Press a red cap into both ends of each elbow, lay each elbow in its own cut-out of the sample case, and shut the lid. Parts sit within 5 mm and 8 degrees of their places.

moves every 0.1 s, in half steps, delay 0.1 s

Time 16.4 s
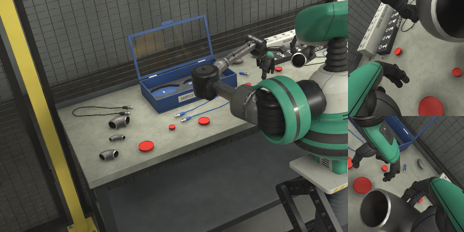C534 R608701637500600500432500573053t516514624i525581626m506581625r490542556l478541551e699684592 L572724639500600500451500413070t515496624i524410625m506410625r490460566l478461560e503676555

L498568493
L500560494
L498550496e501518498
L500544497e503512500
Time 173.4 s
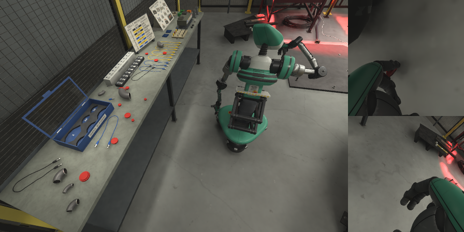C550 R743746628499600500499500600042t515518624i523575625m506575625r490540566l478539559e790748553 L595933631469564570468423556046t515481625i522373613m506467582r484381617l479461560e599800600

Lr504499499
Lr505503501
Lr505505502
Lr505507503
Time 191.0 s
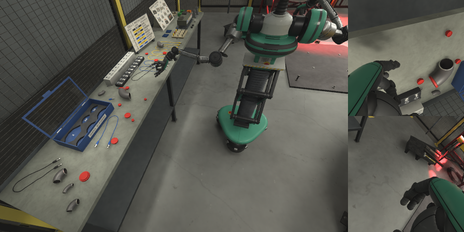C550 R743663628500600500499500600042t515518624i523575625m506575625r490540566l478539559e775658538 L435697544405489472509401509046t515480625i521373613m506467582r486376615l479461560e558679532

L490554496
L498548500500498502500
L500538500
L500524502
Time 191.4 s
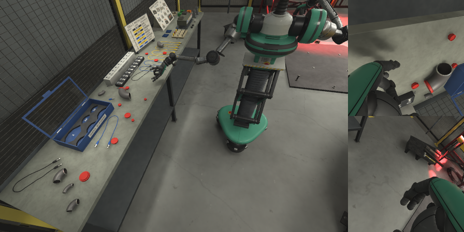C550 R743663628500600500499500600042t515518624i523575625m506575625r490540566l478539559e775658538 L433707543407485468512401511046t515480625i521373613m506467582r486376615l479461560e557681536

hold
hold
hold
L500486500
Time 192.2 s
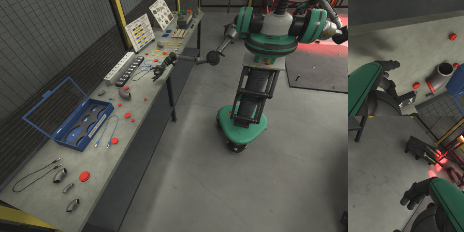C550 R743663629500600500499500600042t515518624i523575625m506575625r490540566l478539559e775658538 L434701544405487471510401509046t515480625i521373613m506467582r486376615l479461560e558679530

L585454522501534470500e551484424
L607480531500542462500
L616500539500546458500
L616516545500546456500
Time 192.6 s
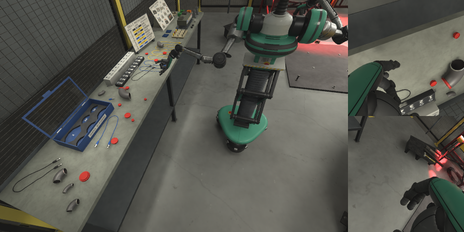C550 R743663628500600500499500600042t515518624i523575625m506575625r490540566l478539559e775658538 L450694549400506492493401509046t515480625i521373613m506467582r486376615l479461560e567676518

L612528553498544456500e538480462
L605542562496540460500
L597554566492536462500
L587566570490530464500
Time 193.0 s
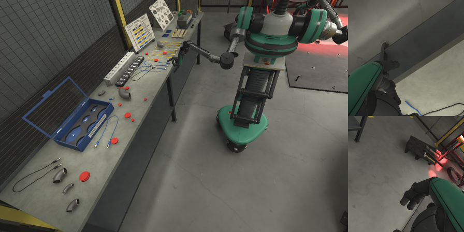C550 R743663628500600500499500600042t515518624i523575625m506575625r490540566l478539559e775658538 L475701561409536522468407517046t515480625i521373613m506467582r486376615l479461560e576671509

L577574577491526468500e485512517
L570580581489524472500e477522529
L564584581487520477500e469524535
L560586582487518477500e466526543
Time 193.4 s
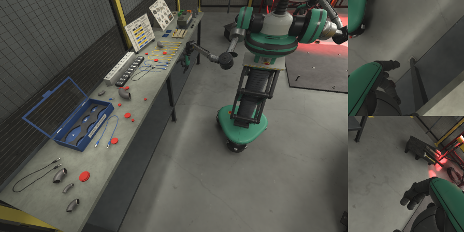C550 R743663628500600500499500600042t515518624i523575625m506575625r490540566l478539559e775658538 L493717577426557535452418532046t515480625i521373613m506467582r486376615l479461560e574673511

L558588582487518477500e464528552
L558586582487520479500e464528558
L559586580487520479500e467530565
L559586580487518479500e471532571
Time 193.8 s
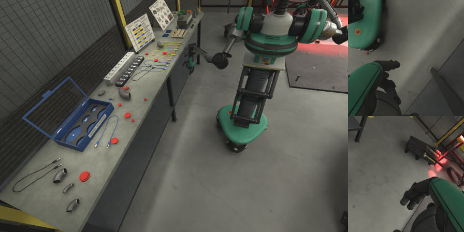C550 R743663628500600500499500600042t515518624i523575625m506575625r490540566l478539559e775658538 L508739597443573538445432549046t515480625i521373613m506467582r486376615l479461560e565681526

L561586579487518479500e475532577
L567584575489520480500e485532575
L573582571491522482500
L579582563495522484500
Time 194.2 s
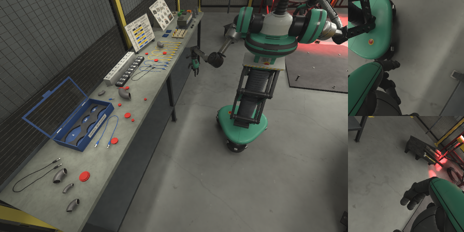C550 R743663628500600500499500600042t515518624i523575625m506575625r490540566l478539559e775658538 L520756611458583537444444561046t515480625i521373613m506467582r486376615l479461560e561686538

L586580556497524488500
L594578548502526492500
L600574542504526494500
L608572533508528496500
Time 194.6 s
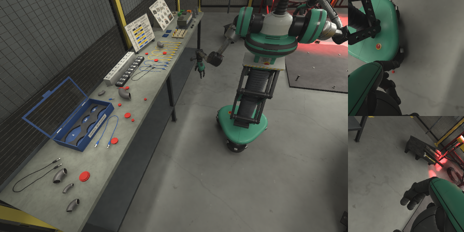C550 R743663628500600500499500600042t515518624i523575625m506575625r490540566l478539559e775658538 L542776625473587542453450572046t515480625i521373613m506467582r486376615l479461560e565693552

L611568525510528500500e523518513
L615564519512528501500e518512509
L617562513514530503500e516510509
L619560511516530503500
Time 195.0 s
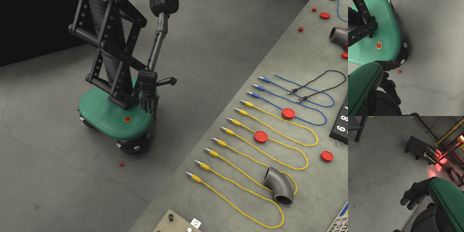C550 R301600491500600500473500404042t515518624i523575625m506575625r490540566l478539559e295594586 L471727440502583444509444417046t515480625i521373613m506467582r486376615l479461560e488633514

L384560524484530501500e465518495
L381560523484528501500e458520487
L385560521484528501500e446522489
L384560524484530501500e430526492
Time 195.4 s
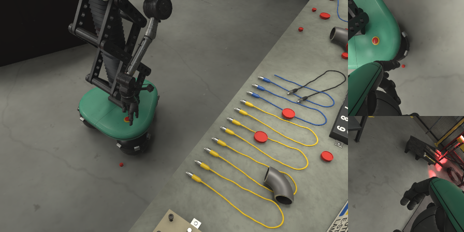C550 R301600491500600500473500404042t515518624i523575625m506575625r490540566l478539559e295594586 L448739444490576436494436424046t515480625i521373613m506467582r486376615l479461560e482637512

L384560524484530501500e422524488
L383560522484528501500e423518466
L391556520485528501500e424510449
L418542514489522499500e434502454
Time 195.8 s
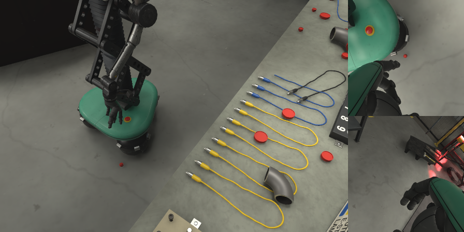C550 R301600491500600500473500404042t515518624i523575625m506575625r490540566l478539559e295594586 L419753449474566430478425437046t515480625i521373613m506467582r486376615l479461560e461642505

L448526509494514500500e448498469
L477512506496506501500e472498484
L492504503e490500495
hold
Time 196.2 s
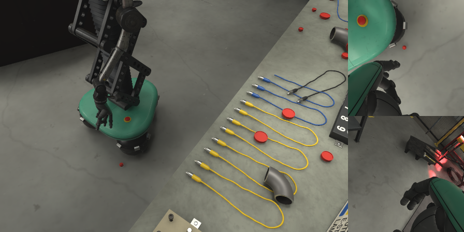C550 R301600491500600500473500404042t515518624i523575625m506575625r490540566l478539559e295594586 L409759451467563429473422444046t515480625i521373613m506467582r486376615l479461560e454642502

hold
Li501497498r499493496
Li503497498r498493496
Lr498493495
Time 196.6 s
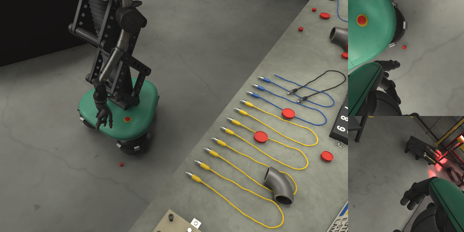C550 R301600491500600500473500404042t515518624i523575625m506575625r490540566l478539559e295594586 L409759451467563430473422443046t515480625i522372612m506467582r485375614l479461560e454642502

Li502497498r499493495
Lr499494495
Li501497498r500494495
Lr500495495
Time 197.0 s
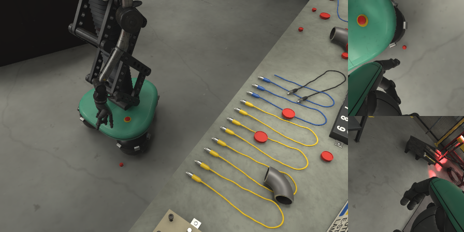C550 R301600491500600500473500404042t515518624i523575625m506575625r490540566l478539559e295594586 L409759451467563430473422443048t515480625i524369610m506467582r483365607l479461560e454642502

Li501497498
Li500498498
Li500498498
hold
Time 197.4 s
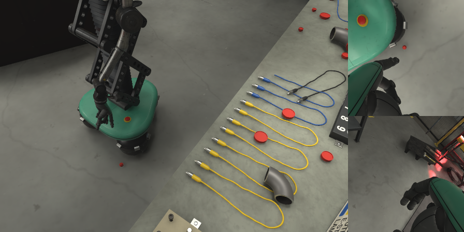C550 R301600491500600500473500404042t515518624i523575625m506575625r490540566l478539559e295594586 L409759451467563430473422443049t515480625i525367608m506467582r483360602l479461560e454642501

hold
R500502500 L500500500
R500506500e501510496 L501506502e503506495
R500514500e501520496 L501514502e506514492
R500524500e498530494 L502524499e508524491
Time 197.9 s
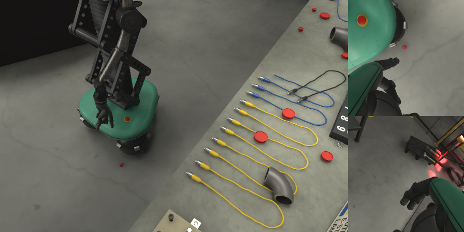C550 R301601491500600500473500404042t515518624i523575625m506575625r490540566l478539559e295595586 L410760451467563430473422443049t515480625i525367608m506467582r483360602l479461560e454642501

R499530498502500499500e496536495 L499530498e508532491
R499538498e496542495 L500538500e508540491
R500544500e495546497 L500544500502500499500e503542491
R498550501e496550501 L500550500i500497498e496544489
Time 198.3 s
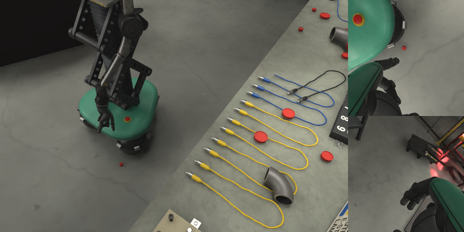C550 R301610491500600501473501404042t515518624i523575625m506575625r490540566l478539559e295605585 L410769451467564430473423443049t515480625i525367608m506467582r483360602l479461560e455651499

R498550501e496548501 L500550500e496544489
R500546500e496548499 L501546502i500498498e501544491
R500542500e495546497 L501542502i500498498e506542492
R500540500e494544496 L502540499i501498497e508542491
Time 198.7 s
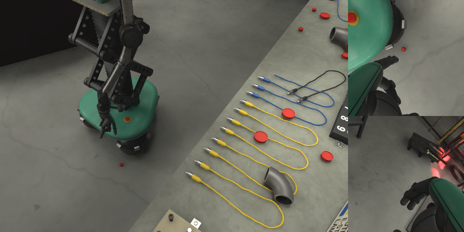C550 R301621490500600501473501404042t515518624i523575625m506575625r490540566l478539559e294615585 L410779452467564430473423442050t515480625i525364605m506467582r483360602l479461560e455660497

R500540500e492544496 L502542499i501498497e506542492
R500538500499500498500e492544496 L501540502i501497497e509544495
R500540500e492544496 L499540503i500499499e508544493
R500540500e492544494 L503540501499500498500i500499500e510544492
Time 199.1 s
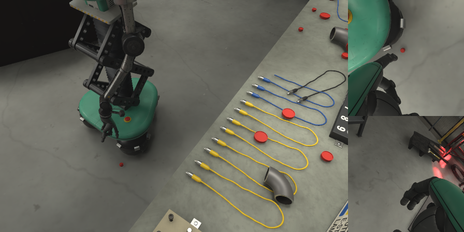C550 R301628490501600500473501404042t515518624i523575625m506575625r490540566l478539559e293623585 L410787452468564430472423442052t515480625i526361602m506467582r483360602l479461560e456667495

R500544500e492546494 L501542497e508544491
R500542500e491548492 L500542500e510546492
R500544500502500499500e491548492 L500542500i500498498e510546492
R500546500e492548494 L501546502e506546492
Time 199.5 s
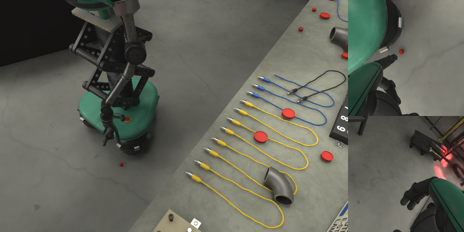C550 R301639490501600501473501404042t515518624i523575625m506575625r490540566l478539559e291635584 L410797452468564430472423442052t515480625i526360602m506467582r483360602l479461560e458679493

R500544500e492548494 L500544500i500498497e506546492
R500540500e491548492 L500540500e510544492
R500538500e491546492 L502538499i500498498e512544492
R500542500e490546495 L500542500i500498497e507544489
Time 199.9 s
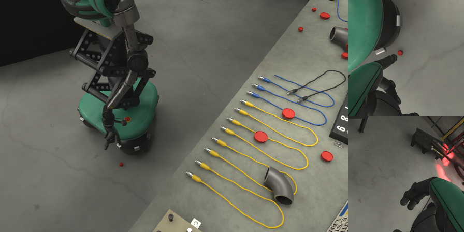C550 R301648490501600501473501404042t515518624i523575625m506575625r490540566l478539559e289645582 L410807452468564430472423442052t515480625i526360601m506467582r483360602l479461560e460689491

R500542500e489548493 L500542500e507546489
R500544500e489548493 L501544502i500498498e509546491
R500544500e489550493 L501544502e509546491
R500540500e488548489 L500540500i500498497e511546490
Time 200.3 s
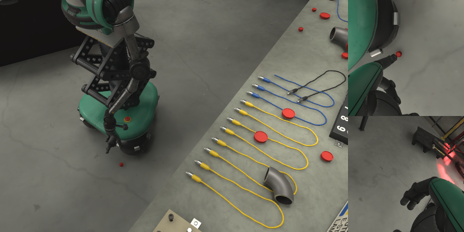C550 R301657490501600501473501404042t515518624i523575625m506575625r490540566l478539559e287653582 L410815453468564430472423442053t515480625i526359600m506467582r483360602l479461560e461696490

R500538500e488548489 L499538498e511546490
R500540500e488548489 L502540499i500499499e511546488
R500544500e489550491 L500542500e509546489
R500540500e488550489 L499542498e509546489
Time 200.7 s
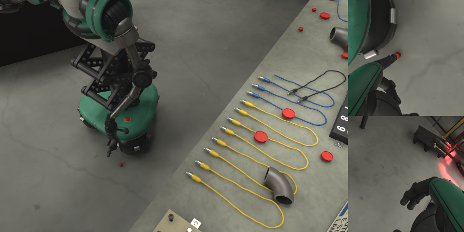C550 R301667490501600501473501404042t515518624i523575625m506575625r490540566l478539559e284666579 L411825453468564430472423442053t515480625i526358599m506467582r483360602l479461560e464709487

R500538500e487548487 L499540498e511546488
R500540500e485550488 L497540499e510546486
R498540501e485550488 L499542498e510546486
R501540502500500500500e485550488 L497542499e509546484
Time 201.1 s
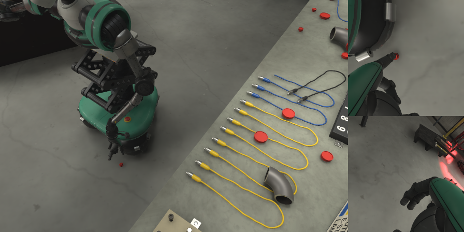C550 R301674490501600501473501404042t515518624i523575625m506575625r490540566l478539559e282674577 L410832452468564430472423442054t515481625i526357598m506467582r483360602l479461560e465716484

R501536502e485548486 L499536498e511544484
R503530501e484544482 L499530498e515542482
R501522502e483538480 L497522497499500503500e516536484
R501514502500500500500e487524487 L497516497e510524486
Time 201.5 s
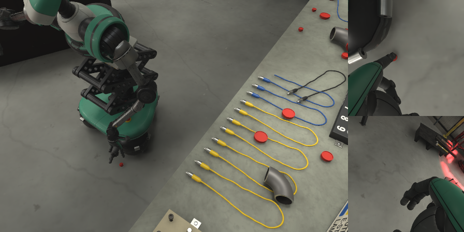C550 R301682491501600501473501404042t515518624i523575625m506575625r490540566l478539559e277686573 L410840452468564430472423442054t515480625i526357598m506467582r483360602l479461560e468727480

R501504502498500501500e495508497 L498506494498500501500e503512489
Re499498504 L497500497e497502492
R503502501
L503504501500500500500
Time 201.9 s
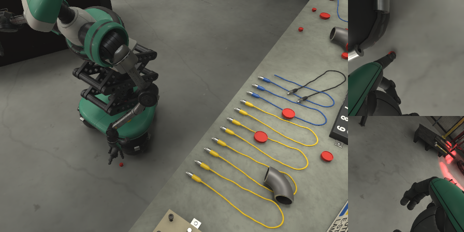C550 R301682491500600499473500404042t515518624i523575625m506575625r490540566l478539559e277687573 L409841451467563430472423443054t515480625i526357598m506467582r483360602l479461560e469729478

hold
hold
L503510501502494499500
L504522501502488499500
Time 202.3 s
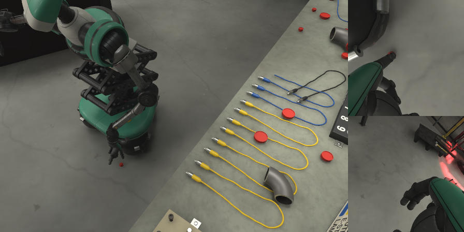C550 R301682491500600500473500404042t515518624i523575625m506575625r490540566l478539559e277687573 L409841451468563430473423443054t515481625i526357598m506467582r483360602l479461560e469729478

L507536496504478501500
L511546494506470500500
L511552494508466499500
L511554494508466499500
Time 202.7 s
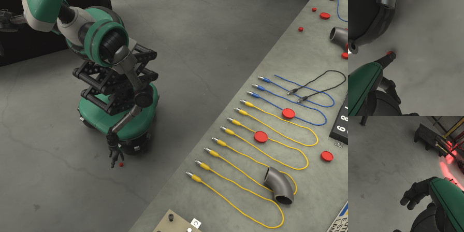C550 R301682491500600500473500404042t515518624i523575625m506575625r490540566l478539559e277687573 L412850450481566427483425436054t515481625i526357598m506467582r483360602l479461560e463732480

L512554492508468499500
R500500500 L511550494508470497500
L508542497506480498500
L504534499504488501500
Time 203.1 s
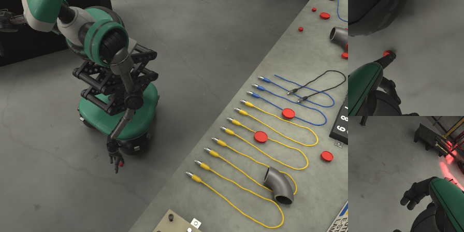C550 R301682491500600500473500404042t515518624i523575625m506575625r490540566l478539559e277687573 L414861448498570428498428430054t515481625i526357598m506467582r483360602l479461560e450737481

L502528499
L500524500
L501518502
L501510502
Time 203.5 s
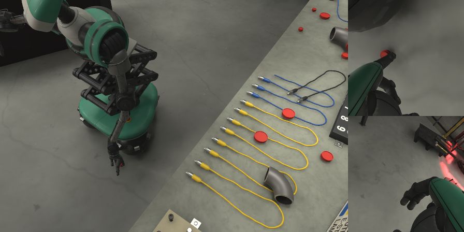C550 R301682491500600500473500404042t515518624i523575625m506575625r490540566l478539559e277687573 L415867448500570429501429430054t515481625i526357598m506467582r483360602l479461560e438738479

hold
hold
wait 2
L500502500
L503504501
